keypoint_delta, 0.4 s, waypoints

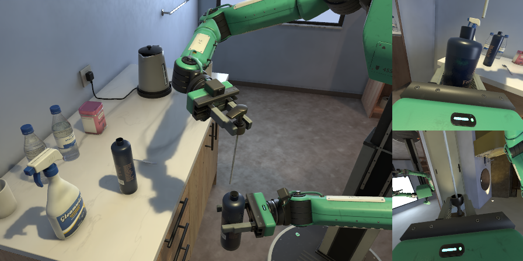R 87 339 488, 53 16 -83, 84 -1 54, 29. L 70 629 481, -99 -1 -14, -14 1 99, 55. Camera 850, 0 58 81, 100 0 0

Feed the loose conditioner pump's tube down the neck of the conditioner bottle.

R503514497504484501496484495 L500499500501500495499501506
